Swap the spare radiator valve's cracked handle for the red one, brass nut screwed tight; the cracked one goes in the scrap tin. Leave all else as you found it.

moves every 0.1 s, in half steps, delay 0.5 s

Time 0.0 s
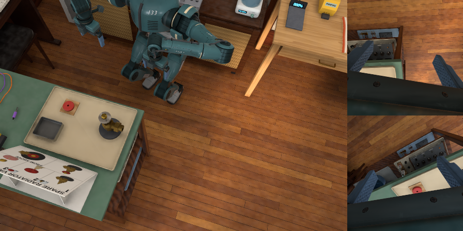C566 R405769472501600499583499445110e371727537 L483790439501600500584500445110e557746438

hold
R500494500 L500494500
R500482500e500482500 L500482500e500482500
R500464500e500464500 L500464500e500464500
R500450500e500452500 L500450500e500452500
R500444500e503452499 L500446500e499452502
R500450500e503454499 L500450500e499454502
R500458500e500458500 L500458500e500458500
R500464500e498460499 L500462500e500460500
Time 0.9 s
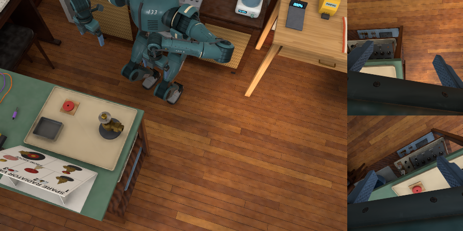C566 R405764472501600500583499445110e371723537 L483785439501600500584499445110e557742438

R500472500e496462499 L500472500e501464498
L500486500e501478498
R500498500 L500498500
hold
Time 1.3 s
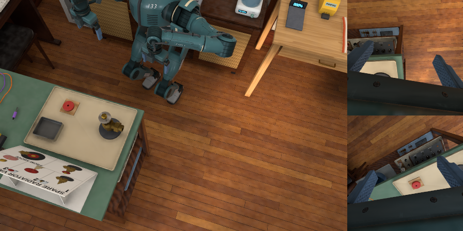C566 R405754472501600500583499445110e372714537 L483775439501600500584500445110e557732438

hold
hold
B501500501
B507497510
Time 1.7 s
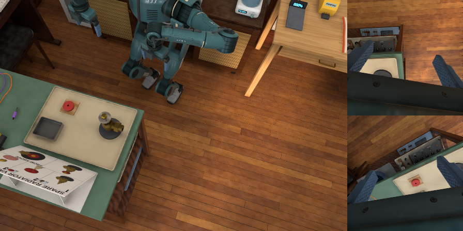C566 R405751472501600500583499445110e371709537 L483772439501600500584500445110e557727438

B518492525
B530487542
B540483555
B548480565
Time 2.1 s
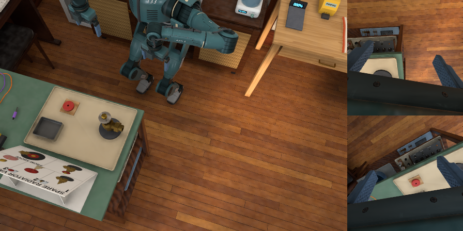C566 R405751472501600499583499445110e371709537 L483772439501600500584500445110e557728438

B552479572
B553479573
B550480569
B544482561
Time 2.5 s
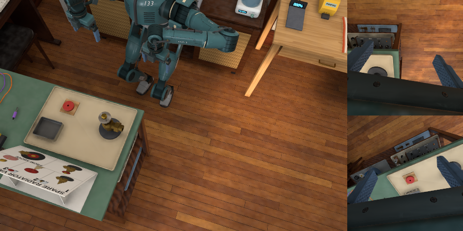C566 R404751458501600500589499454110e363709519 L484772433501600500589500455110e558728440

B535486549
B524490534
B512495517
hold
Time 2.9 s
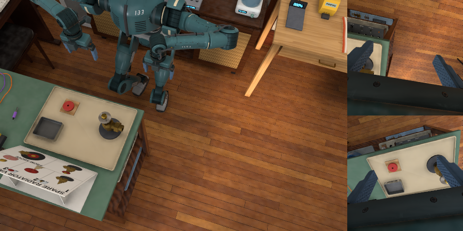C566 R405751426501600500597499476110e352709481 L488772421501600501597500476110e559728444

hold
hold
hold
hold
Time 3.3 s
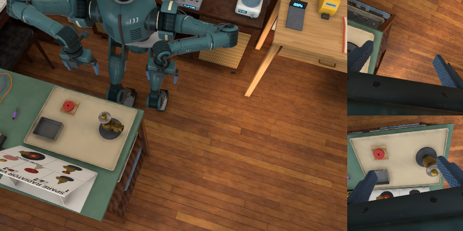C566 R407751414501600500599499484110e349709460 L491772416501600501599500485110e559728446

hold
R484500509500500500495 L487502494500506500497
R467500521500500500485 L473504486500512500491
R439500536 L454506476500522500500
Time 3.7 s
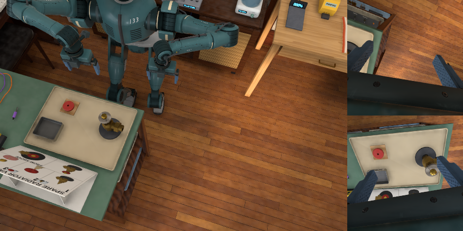C566 R407751415501600500599499484110e349709461 L491772417501600501599500484110e559728446

R422498546500500500486 L439508466500530500493
R416498552e434520562 L429512462500534500500
R419500549502500501494e441520562 L425512461500536500493
R437500539 L423510460499536502500
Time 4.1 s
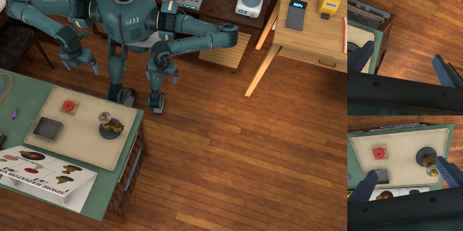C566 R403751418501600500599499484095e346709463 L487773415501600501598500479101e557727444

R458500527 L424510458499536502493
R479500513 L424512458499538502500e428498461
L424512458499538502493e424498465
L424512458497536501500
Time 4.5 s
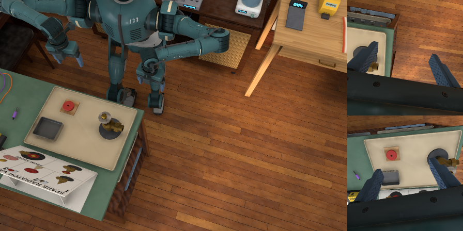C566 R387751427501600499599499484080e333714475 L475775408501600501591500458087e545724434

L424512458497536501493
L425512461500536500500
L425510461500536500493
L423512460499536502500
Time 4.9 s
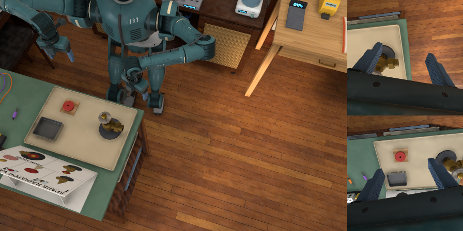C566 R382751431500600500599500484080e329716479 L457777398500600501574500433073e529723425

L424512458499536502494
L428510461499536502500e417514494
L435508463497532501497
L451506472497524501500
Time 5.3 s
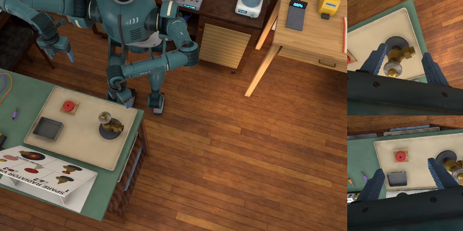C566 R382751430500600500599500484080e329716479 L441780390501600501554500416059e512726419

L466506482499520502500
L483502489499534502500
L495500497498556499500
L500500500498582499500e501504498
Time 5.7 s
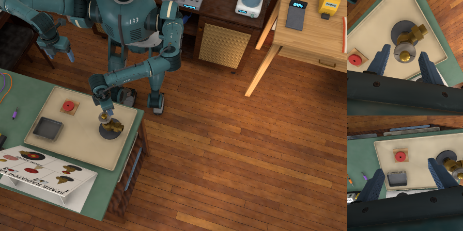C566 R382751430500600500599500484080e329716479 L427782382500600500532500405050e495730417

L500500500500604500500
L501500498499614502500
L501500498499612502500e504506498
L503500499498594499500
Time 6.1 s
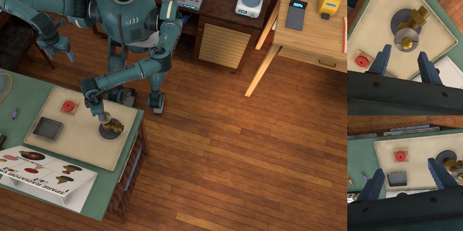C566 R382751430500600500599500484080e329716479 L424783380501600500501500400050e489733417

L500498500498574499500
L499500502500542500500
hold
hold
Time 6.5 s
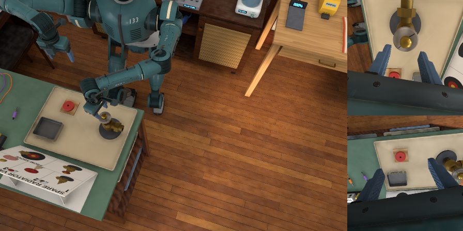C566 R382751430500600500599500484080e329716479 L424783380500600500430500428050e489734416

hold
L501518498
L504536498500500500490
L505548496
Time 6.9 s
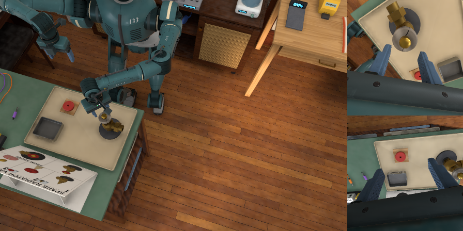C566 R382751430500600500599500484080e329716479 L424782380500600500414500449050e489735416

L502546497500500500490
L501536498
L500524500e501504498
L500510500
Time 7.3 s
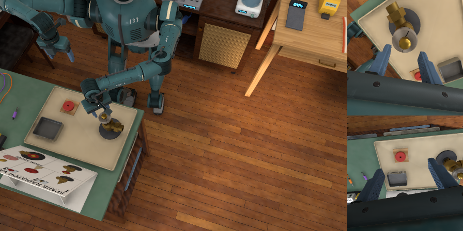C566 R382751430500600500599500484080e329716479 L424787380500600500414500448041e490737415

hold
L500500500
L500500500500500500482
hold
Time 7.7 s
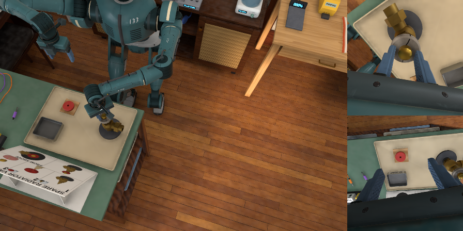C566 R382751430500600500599500484080e329716479 L424794380500600500414500448035e491740414

L500500500
hold
hold
hold
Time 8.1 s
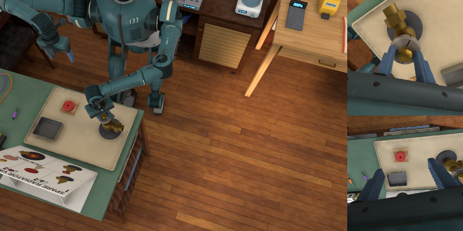C566 R382751430500600500599500484080e329716479 L424794380500600500414500448025e491740414

L500500500500468500490
L500500500500432500500
L500500500500404500500
L500500500500392500500e498488503
L500500500502386501500
L500500500502384501500
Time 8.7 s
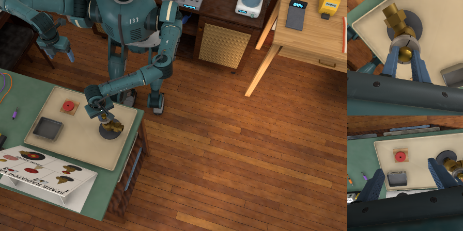C566 R382751430500600500599500484080e329716479 L424794380500600500415500447024e491740414

L500500500502384501500e499490502
L500500500502382501500
L500500500502384501500
L500500500502384501500e499488504
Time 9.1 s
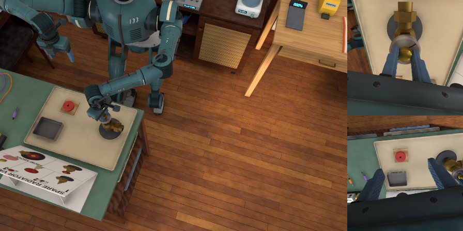C566 R382751430500600500599500484080e329716479 L424794380500600500469500405024e491738415

L500500500502384501500
L501500498502384501500
L501500498502384501500e499488504
L501500498501382503500
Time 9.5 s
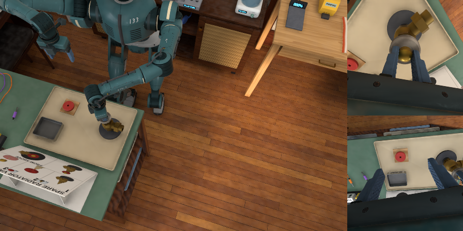C566 R382751430500600500599500484080e329716479 L424794380500600499558499419024e491737415

L501500498499382502500
L501500498499384502500e497484505
L501498498501384503500
L501498498499384502500
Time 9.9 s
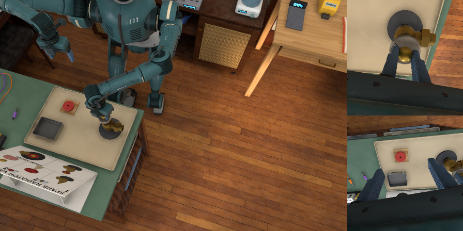C566 R382751430500600500599500484080e329716479 L424794380501600500598499478024e490734416

L501498498500384500500e496482507
L501498498500386500500
L501498498500398500500
L501498498500414500500e496488507
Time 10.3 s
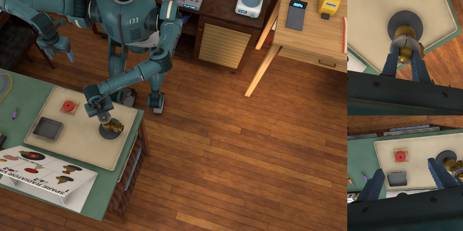C566 R382751430500600500599500484080e329716479 L424794380500600500575500566024e489731417

L500498500500448500500
hold
hold
hold
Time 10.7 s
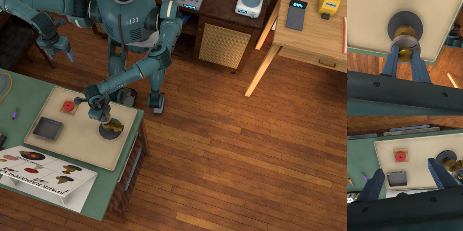C566 R382751430500600500599500484080e329716479 L424794380500600500514500599024e488729418

L501500498500530500510
L501500498500564500508
L500500500500592500500e505508496
L499500502500608500500
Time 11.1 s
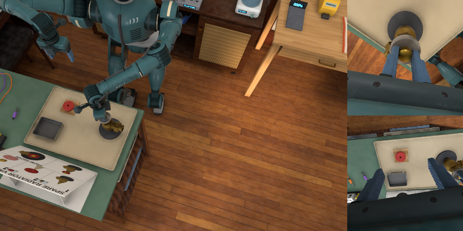C566 R382751430500600500599500484080e329716479 L424794380500600500483500598024e488728419

L500500500498614499500
L502502501498616499500e506514495
L502502501500616500500
L500500500500616500500
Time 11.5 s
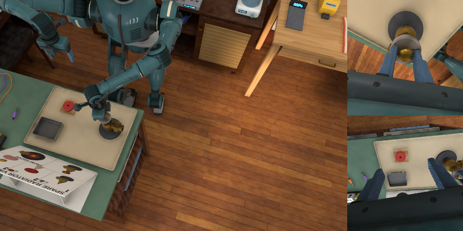C566 R382751430500600500599500484080e329716479 L424794379500600500521500598032e488729418

L500500500500616500500e501510496
L500500500498616499500
L500498500498616499500
L500500500498616499500e501512496
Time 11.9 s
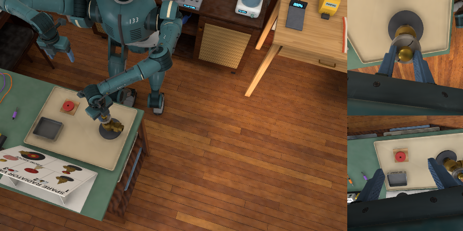C566 R382751430500600500599500484080e329716479 L424794380500600500581500559032e490732417

L500502500500616500500
L500500500500616500500
L501500498498616499500e499508497
L500500500498616499500
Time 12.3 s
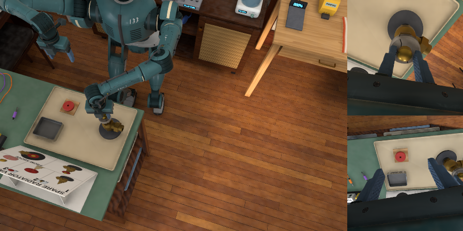C566 R382751430500600500599500484080e329716479 L424794380500600500598500480032e490735416

L499500502498616499500
L500502500500616500500e499508497
L501500498500616500500
L500500500498616499500
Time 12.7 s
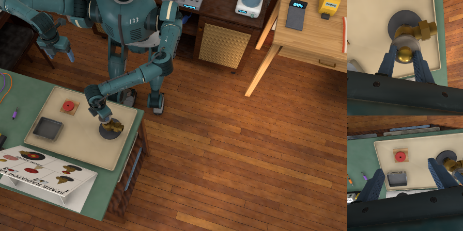C566 R382751430500600500599500484080e329716479 L424794380500600500551500414032e491737415

L500500500498616499500e501508498
L500500500498616499500
L500498500500616500500
L500500500500616500500e498504499
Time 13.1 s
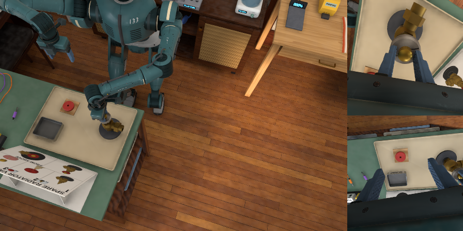C566 R382751430500600500599500484080e329716479 L424794380500600500471500404032e491739415

L500502500500616500500
L499500502498614499500
L500500500498600499500
L500500500500580500500e502498501
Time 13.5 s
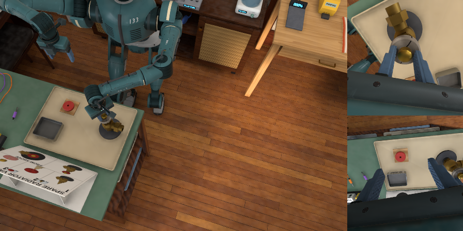C566 R382751430500600500599500484080e329716479 L424794380500600500410500457032e491741414

L500500500500548500500
hold
hold
hold
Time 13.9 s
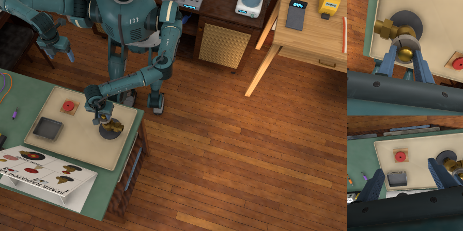C566 R382751430500600500599500484080e329716479 L424794380501600500410501544032e491743414

L500500500500470500486
L500500500502436501500
L500500500502408501500
L501500498500394500500e503494502
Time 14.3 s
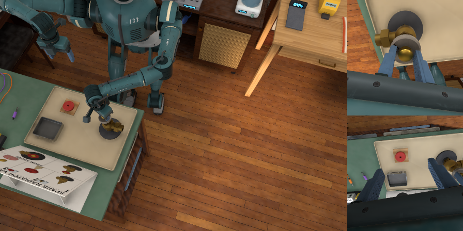C566 R382751430500600500599500484080e329716479 L424794380500600500422500562032e491742414

L501500498500386500500
L501500498500384500500e501488503
L501500498502384501490
L501500498502384501500
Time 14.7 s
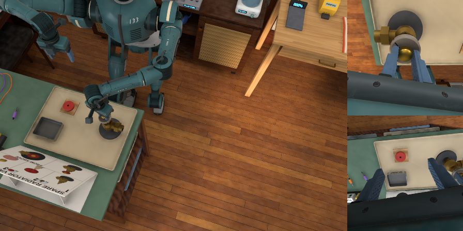C566 R382751430500600500599500484080e329716479 L424794380500600500407500537024e491742414

L501500498500384500500e501490503
L501500498500384500500
L501500498500384500500
L501500498500384500500e501490503
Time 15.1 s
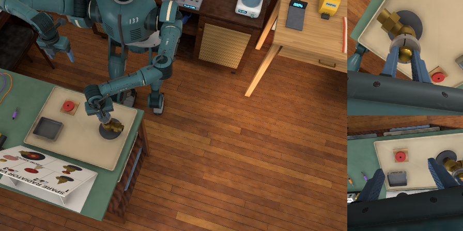C566 R382751430500600500599500484080e329716479 L424794380500600500409500458024e491740414

L501500498502382501500
L501500498502382501500e501490503
L500500500502384501500
L500500500502384501500e498486503
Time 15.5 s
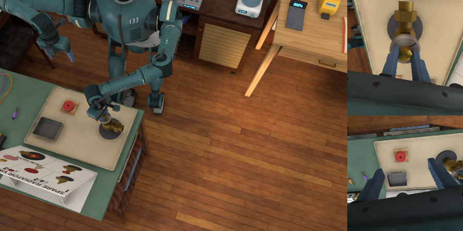C566 R382751431500600500599500484080e329716479 L424794380500600500470500405024e491739415

L500500500502384501500
L500500500502384501500
L500500500502384501500e497486505
L500500500502384501500
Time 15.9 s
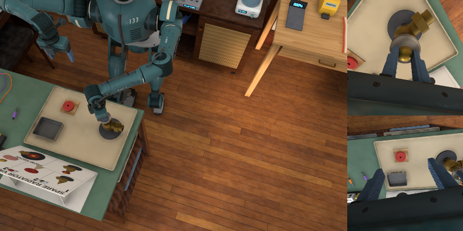C566 R382751430500600500599500484080e329716479 L424794380500600500560500420024e491737415

L500500500502384501500
L500500500502384501500e498486506
L500500500501384503500
L500500500501384503500
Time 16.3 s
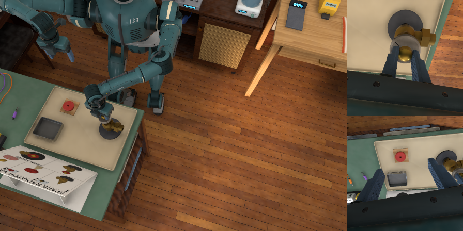C566 R382751430500600500599500484080e329716479 L424794380500600500600500490024e490734416

L500500500501384503500e499486504
L500500500500386500500
L500500500500400500500
L500500500500420500500e496486507
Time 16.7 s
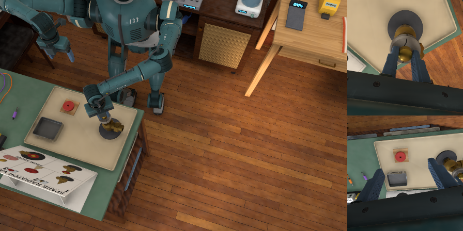C566 R382751430500600500599500484080e329716479 L424794380500600500581500559024e489731417

L500500500500452500500
hold
hold
hold
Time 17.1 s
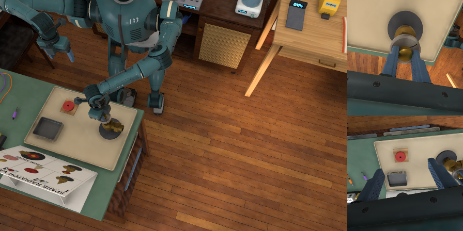C566 R382751430500600500599500484080e329716479 L424794380500600500504500600023e488729418

L500500500500530500510
L500500500500564500508
L500500500500592500500
L500500500500606500500e503512495
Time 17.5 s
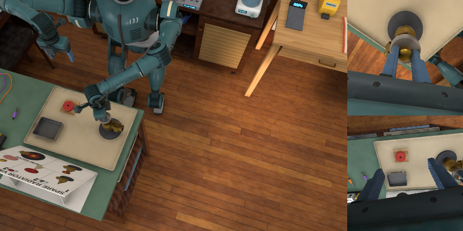C566 R382751430500600500599500484080e329716479 L424794380500600500483500599023e488727419

L501500498498614499500
L501500498498616499500
L500500500500616500500e503512495
L500500500500616500500
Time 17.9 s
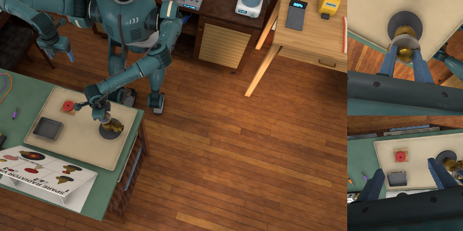C566 R382751430500600500599500484080e329716479 L424794380500600500513500599031e489730418

L500500500498616499500
L500502500498618499500e502510497
L500500500500616500500
L500500500500616500500
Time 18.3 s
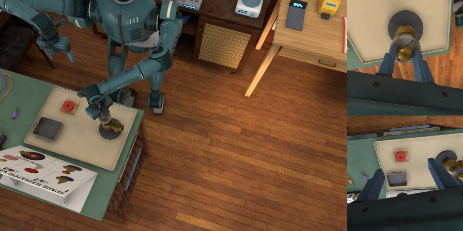C566 R382751430500600500599500484080e329716479 L424794380500600500581500559031e490732417

L500500500498616499500e502512497
L500500500498616499500
L500500500500616500500e501506498
L500502500500616500500
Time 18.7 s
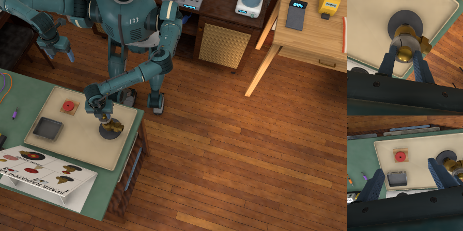C566 R382751430500600500599500484080e329716479 L424794379500600500598500479031e490734416

L500500500498616499500
L500500500498616499500e501510498
L500500500500616500500
L500500500500616500500e503506499
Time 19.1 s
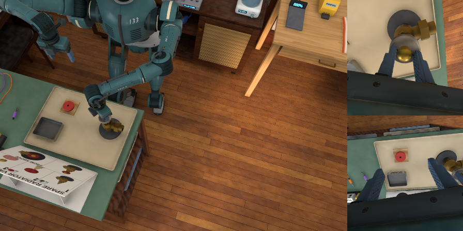C566 R382751430500600500599500484080e329716479 L424794380500600500541500409031e491737415

L500500500500616500500
L500500500497616501500
L500500500497616501500e499504497
L500500500498616499500
